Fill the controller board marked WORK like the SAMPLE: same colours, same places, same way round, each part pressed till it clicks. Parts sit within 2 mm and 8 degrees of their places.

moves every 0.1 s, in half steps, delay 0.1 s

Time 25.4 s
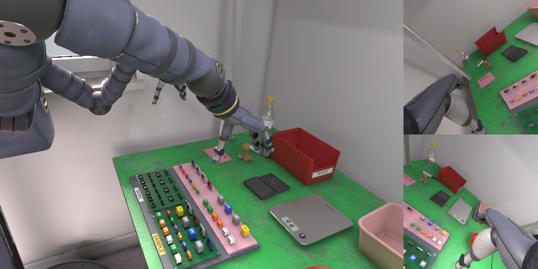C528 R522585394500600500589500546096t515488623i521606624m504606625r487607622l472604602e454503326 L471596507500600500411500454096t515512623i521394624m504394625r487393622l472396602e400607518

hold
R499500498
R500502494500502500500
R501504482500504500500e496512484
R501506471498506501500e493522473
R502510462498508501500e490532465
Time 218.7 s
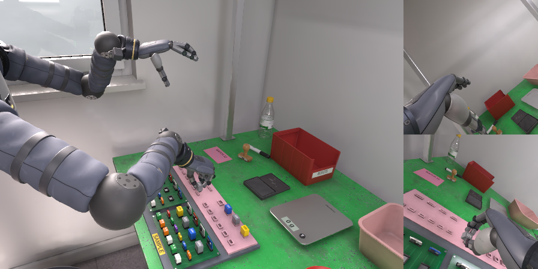C528 R498645442500599510591496541011t514533624i524559625m506560625r490542556l478542551e465583348 L484559471566574513427567485096t515512623i521394624m504394625r487393622l472396602e397588514

R409510505511500506500
R425520503509500505500
R449530502506500504500
R473532503
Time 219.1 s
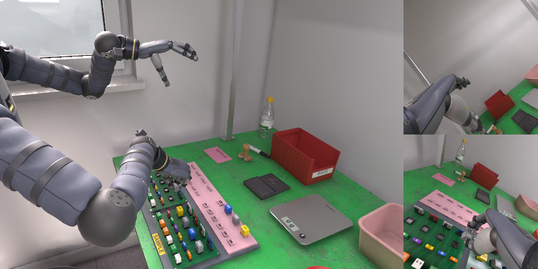C528 R480648443496598518591497541011t514533624i524559625m506560625r490542556l478542551e461588344 L483559471566574513427567485096t515512623i521394624m504394625r487393622l472396602e397589514

R488526503e496508502
R498518501
R502510499
hold
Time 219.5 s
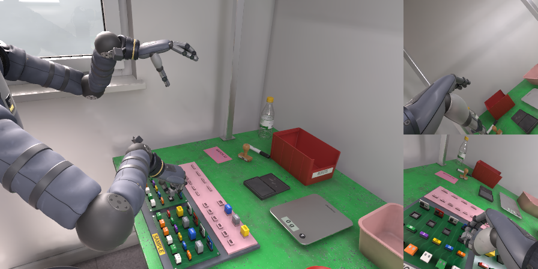C528 R478653444495598518591497541011t514533624i524559625m506560625r490542556l478542551e460591344 L484559471566574513427567485096t515512623i521394624m504394625r487393622l472396602e397588514

hold
R500500500502500499500
hold
hold
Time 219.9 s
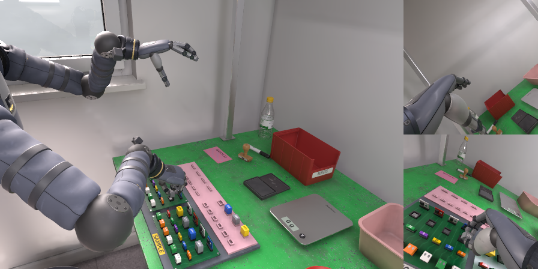C528 R478653443495598519591497541011t514533624i524559625m506560625r490542556l478542551e460591344 L484559471566574513427567485096t515512623i521394624m504394625r487393622l472396602e397589514

hold
R499502503499502503500t502521493i498489497m500490496r500501500
R499506503497502503500t503525491i498487496m500488495
R499506503497502503500t503525490i498487495
R500504500m499488494
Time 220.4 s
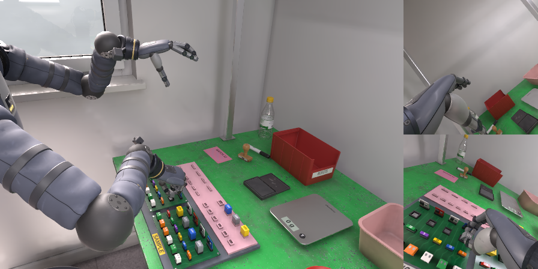C528 R478654444494598518592499540011t514534624i524559626m507560625r490543556l478542551e460592345 L484559471566574513427567485096t515512623i521394624m504394625r487393622l472396602e397589514

R500506500
R498508501497500499500
R495510504486500493500
R495512509476500488500
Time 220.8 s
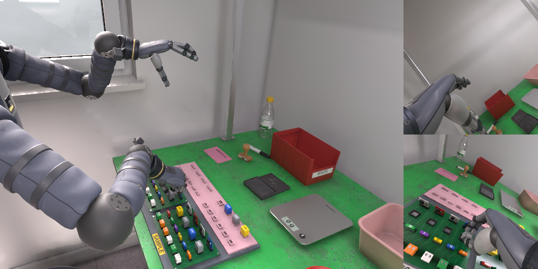C528 R478655444494599516592499540010t514534624i524559625m506560625r490543556l478542551e460592346 L483558471566574513427567485096t515512623i521394624m504394625r487393622l472396602e397589514

R493514509474500489500
R494516507477500492500
R496516502485500495500
hold
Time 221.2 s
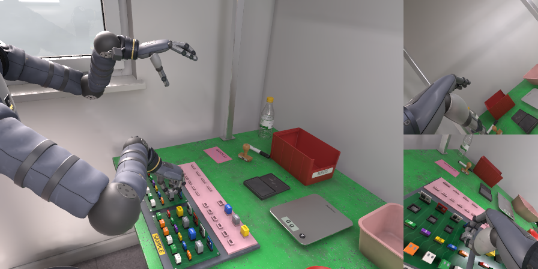C528 R477655445502600500592498540010t514534624i524559625m506559625r490543556l478542551e461594355 L483558471566574513427567485096t515512623i521394624m504394625r487393622l472396602e397589514

hold
hold
R497516497499500498500t505530487i497485494m499486493
R496518495t507542476i496478490m498479489
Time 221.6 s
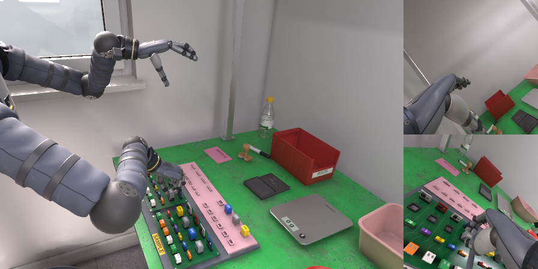C528 R477655445503600499592498540010t514534624i524559625m506559625r490543556l478542551e461594356 L483558471566574513427567485096t515512623i521394624m504394625r487393622l472396602e397589514

R497526493t508544474i496476489m498478488
R497532493t508544474e497504499
R496538491i497476488
R498544490
